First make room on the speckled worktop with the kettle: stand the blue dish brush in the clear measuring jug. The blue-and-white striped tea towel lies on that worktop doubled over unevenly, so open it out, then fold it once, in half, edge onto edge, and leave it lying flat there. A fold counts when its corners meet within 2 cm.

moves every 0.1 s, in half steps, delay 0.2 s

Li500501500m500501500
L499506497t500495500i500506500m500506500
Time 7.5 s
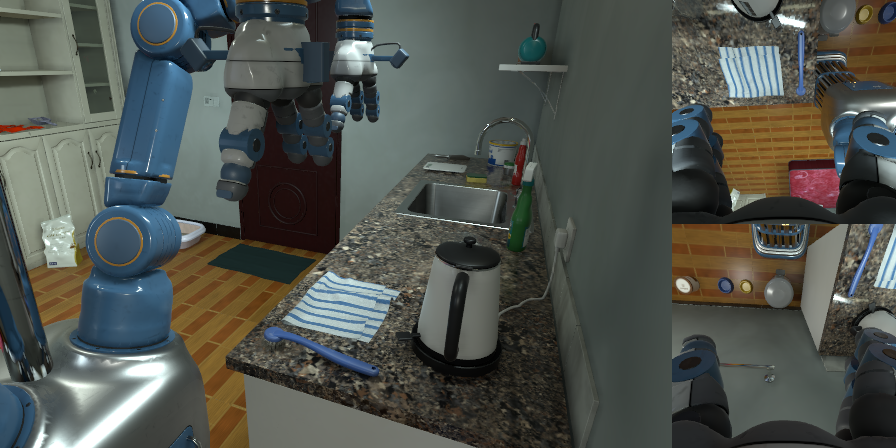C521 R489519349500600500537500593115t500428616i515570617m485570617e423492320 L510519435500600500463500407115t500572616i515429617m485429617e436489437

L501518496t500488500i500512500m500512500
L501538491t500488500i500511500m500511500
L502560487t500489499i500511499m500511499
L502578482502500501500t500490499i500511499m500511499
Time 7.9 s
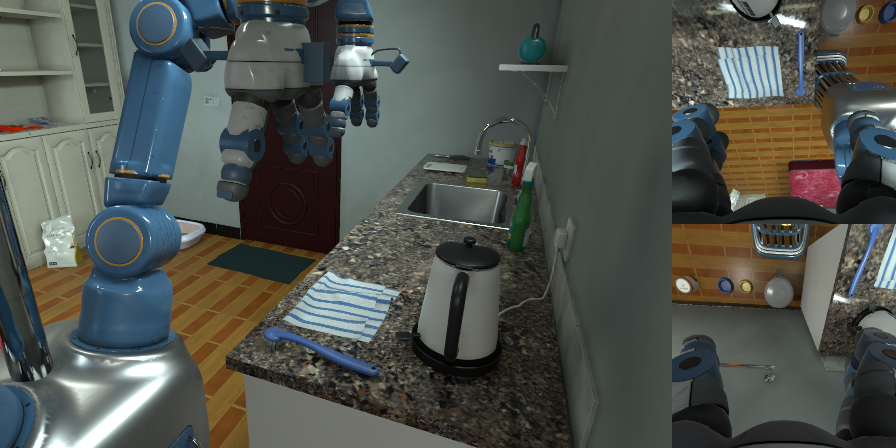C521 R489519349500600500537500593115t500428616i515570617m485570617e423492320 L510522434500600500463500407105t500565617i515437618m485437618e436489437

L502592479501500503500t500489500i500511500m500511500
L503600478t500488500i500512500m500512500
L506602477t500488500i500512500m500512500
L504602476502500501500t500488500i500512500m500512500
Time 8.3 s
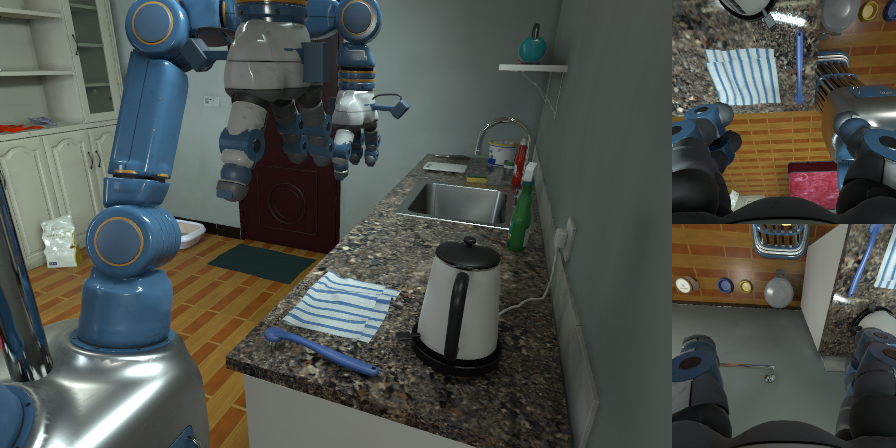C521 R489519349500600500537500593115t500428616i515570617m485570617e423492320 L510537430499600501463500407084t500554616i515448617m485448617e434489437

L503602478t500488500i500512500m500512500
L503600478t500497500i500503500m500503500
L503600478499500502500t500489497i500509498m500509498
L504600476t500496500i500504500m500504500
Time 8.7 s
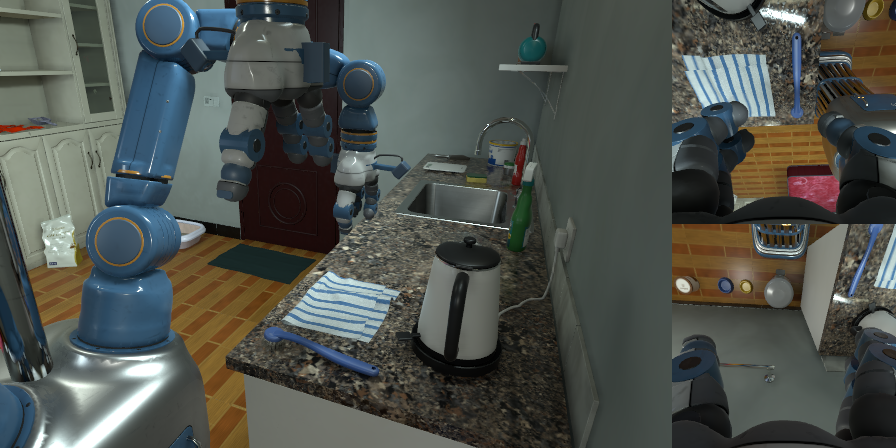C521 R489519349500600500537500593115t500428616i515570617m485570617e423492320 L512563425497600501463500407055t500540616i515462618m485462618e438490437

L504602476502500501500t500492498i500506499m500506499
L503602478t500487496i500511497m500511497
L503600478t500497500i500502500m500502500
L502598479499500502500t500504502i500498501m500498501
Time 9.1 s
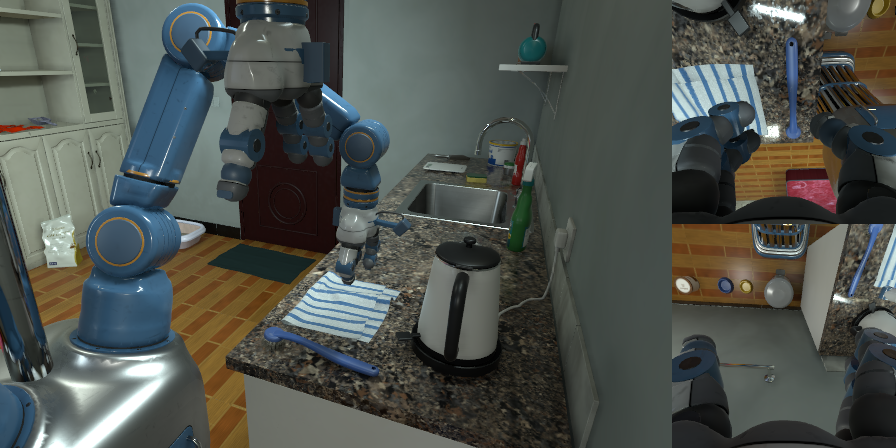C521 R489519349500600500537500593115t500428616i515570617m485570617e423492320 L512585420496600502463500407043t500533615i515467617m485467617e448492436

L502596482
L502586489
L500572493
L499554497t500501500
